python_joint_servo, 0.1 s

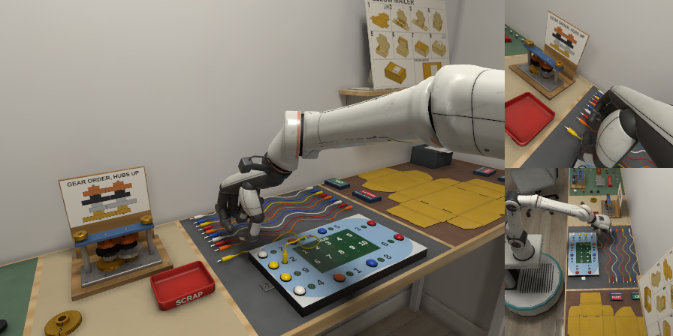R joints 3 5 101 12 48 -37, 656 59 49, -2 16 -99, 98 18 1, 9, tips 24 45 154, 25 88 157, 9 62 105, -14 57 94, -31 55 85. Torso joints 296. Base. Camera 91 312 419, 84 -45 -31, -48 -88 -3
arm.servo_j([0.059, 0.083, 1.761, 0.204, 0.839, -0.644])
arm.gripper.move(0.009)
arm.move_thumb(0.024, 0.045, 0.154)
arm.move_index(0.025, 0.088, 0.157)
arm.move_middle(0.009, 0.062, 0.105)
arm.move_ring(-0.014, 0.057, 0.094)
arm.move_little(-0.031, 0.055, 0.085)
torso.move(0.296)
base.move(0.000, 0.000, 0.000)

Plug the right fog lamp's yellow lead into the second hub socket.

arm.servo_j([0.086, 0.106, 1.764, 0.289, 0.858, -0.729])
arm.move_ring(-0.014, 0.057, 0.093)
arm.move_little(-0.030, 0.055, 0.085)
